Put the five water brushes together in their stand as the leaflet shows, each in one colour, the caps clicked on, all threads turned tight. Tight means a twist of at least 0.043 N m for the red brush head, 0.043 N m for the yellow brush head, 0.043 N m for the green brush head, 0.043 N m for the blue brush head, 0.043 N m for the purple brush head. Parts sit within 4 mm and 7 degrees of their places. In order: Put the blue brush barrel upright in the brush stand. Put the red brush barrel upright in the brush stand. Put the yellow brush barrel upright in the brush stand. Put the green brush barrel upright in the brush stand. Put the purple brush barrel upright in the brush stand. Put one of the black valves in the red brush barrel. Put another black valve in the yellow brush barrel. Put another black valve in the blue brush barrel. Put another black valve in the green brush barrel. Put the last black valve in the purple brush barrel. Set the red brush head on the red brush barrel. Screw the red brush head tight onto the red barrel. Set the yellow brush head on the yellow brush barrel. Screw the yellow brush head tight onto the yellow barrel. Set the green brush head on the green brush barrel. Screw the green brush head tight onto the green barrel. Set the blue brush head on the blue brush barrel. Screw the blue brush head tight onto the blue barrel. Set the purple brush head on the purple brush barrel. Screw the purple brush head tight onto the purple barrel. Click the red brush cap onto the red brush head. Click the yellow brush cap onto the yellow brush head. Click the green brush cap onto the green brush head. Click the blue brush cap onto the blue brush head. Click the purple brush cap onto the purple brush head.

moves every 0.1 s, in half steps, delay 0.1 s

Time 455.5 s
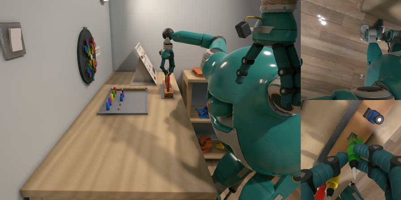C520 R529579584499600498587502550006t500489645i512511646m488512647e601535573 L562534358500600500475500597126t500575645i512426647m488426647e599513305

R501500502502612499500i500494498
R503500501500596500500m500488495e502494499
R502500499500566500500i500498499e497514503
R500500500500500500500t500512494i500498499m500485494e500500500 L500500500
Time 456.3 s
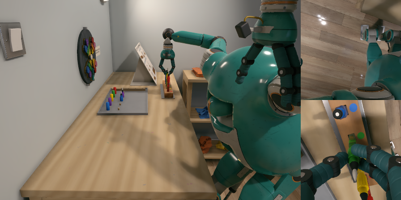C520 R528579585498600500597502475005t500489645i512508645m488514647e602534572 L562534358500600500474500597126t500575645i512426647m488426647e599513305

Ri500498499m500484493
R500500500500506500500t500514493i500496498m500483492
R500500500500510500500t500515493m500482492
R500500500500512500500
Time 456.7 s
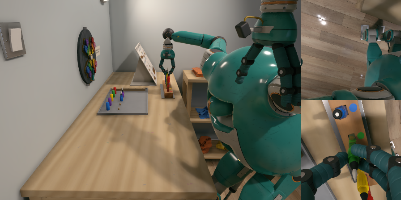C520 R528579585498600500596502473005t500489645i512508645m488514647e602534572 L562534358500600500474500597126t500575645i512426647m488426647e599513305

R500500500500512500500i500497499
R500500500500508500500
hold
hold
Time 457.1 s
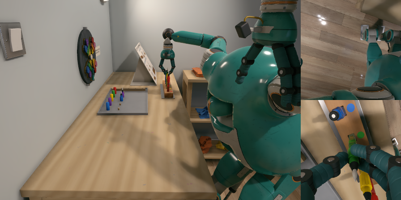C520 R528579585498600500594502466005t500489645i512508645m488514647e602534572 L562534358500600500474500597126t500575645i512426647m488426647e599513305

Rt500508497i500499500m500491497
Rt500501500i500499500m500499500
Rt500498500i500502500m500501500
Rt500497500i500503500m500502500
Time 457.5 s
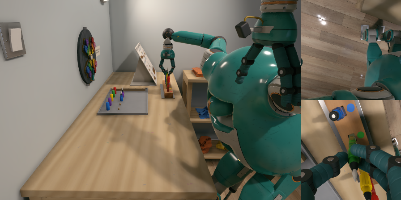C520 R528579585498600500594502466007t500488646i512508645m488516648e602534572 L562534358500600500474500597126t500575645i512426647m488426647e599513305

Rt500497499i500505500m500503499
Rt500493500i500509501m500505499
Ri500509501m500504499
Ri500506501m500502499
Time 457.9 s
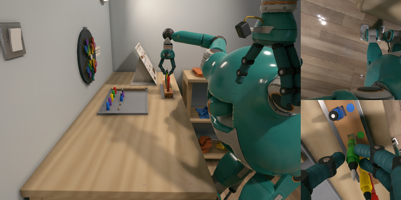C520 R528579585498600500594502466018t500482645i512514645m488519647e602533572 L562534358500600500474500597126t500575645i512426647m488426647e599513305

Ri500504501
Rm500499500
R500494500
R500482500
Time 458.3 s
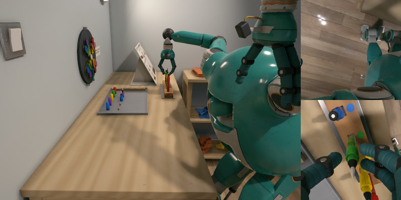C520 R528579585498600500594502466023t500479645i512519646m488520646e602534572 L562534358500600500474500597126t500575645i512426647m488426647e599513305

R500466500
R500450500
R494442494500488500500
R483440487499466498500
